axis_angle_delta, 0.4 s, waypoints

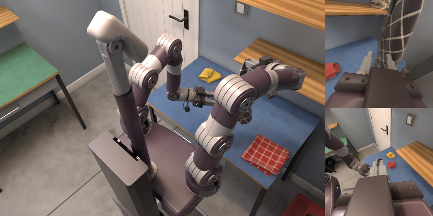R 477 -75 1335, 33 85 -40, 93 -36 0, 6. L 454 43 1054, 64 -71 -28, -74 -67 0, 39. Base. Camera -302 -460 2066, 41 51 -76, 71 -70 -9

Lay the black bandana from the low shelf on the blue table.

right position: 0.0 0.0 0.0; gripper: 0.0
left position: 1.8 -1.3 -0.1; rotation: -0.36 -0.28 0.89 3.1; gripper: 3.0
base: 0.0 0.0 0.0
